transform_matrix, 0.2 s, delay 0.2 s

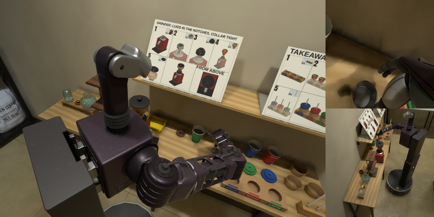R 642 -77 61, 0 0 -100, 100 -1 0, 74, tips 12 -4 105, 20 83 105, 5 83 105, -8 34 56, -18 33 50. Base. Camera -85 -310 867, 53 55 -64, 77 -63 10
matrix: 0.007 1.000 0.000 0.642 1.000 -0.007 -0.003 -0.077 -0.003 0.000 -1.000 0.061; gripper: 0.074; thumb: 0.012 -0.004 0.105; index: 0.020 0.083 0.105; middle: 0.005 0.083 0.105; ring: -0.008 0.034 0.056; little: -0.018 0.033 0.050
base: 0.000 0.000 0.000

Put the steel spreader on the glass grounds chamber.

matrix: 0.007 1.000 -0.001 0.641 1.000 -0.007 -0.003 -0.077 -0.003 -0.001 -1.000 0.035; thumb: 0.013 -0.004 0.104; ring: -0.008 0.034 0.055
